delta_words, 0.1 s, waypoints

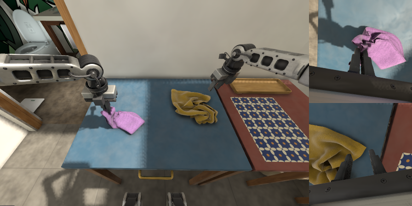R 319 425 465, -10 98 14, 94 5 34, 39. L -210 411 312, -7 100 0, 99 7 7, 5. Base. Head 0 50. Camera 623, 0 77 64, 100 0 0

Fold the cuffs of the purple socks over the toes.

R near 1 L right 68 down 24 away 2 tipnear 1 cw 1 tipleft 17 close 5 B501500500 E499500
